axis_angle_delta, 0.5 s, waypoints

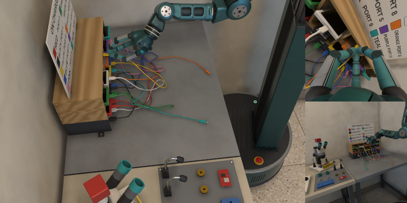R 577 194 199, 92 21 -33, 36 -80 48, 0, tips 0 -8 152, 8 5 153, -7 4 152. Base. Camera 245 1081 1058, 13 -61 -78, -99 -14 -6

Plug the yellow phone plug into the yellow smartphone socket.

position: -0.3 -0.1 -0.3; gripper: 0.0; thumb: 0.0 0.0 0.1; index: -0.1 -0.1 0.0; middle: 0.2 -0.1 -0.1
base: 0.0 0.0 0.0
